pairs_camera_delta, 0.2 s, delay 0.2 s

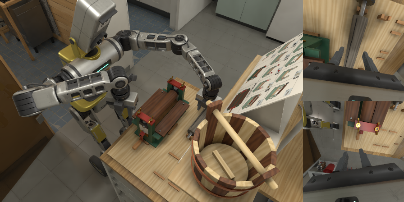R -107 51 919, 2 62 79, 97 19 -17, 34. L 271 50 1152, 2 61 79, 79 47 -39, 57. Base. Camera 1932, -2 -62 -79

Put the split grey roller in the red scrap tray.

R: position x=+0 y=+0 z=+0 rotation rx=+0.0 ry=+0.0 rz=+0.1 | L: position x=+1 y=+6 z=+9 rotation rx=+0.0 ry=-0.1 rz=-0.1 | base forward=+0 left=+0 turn_left=+0.0
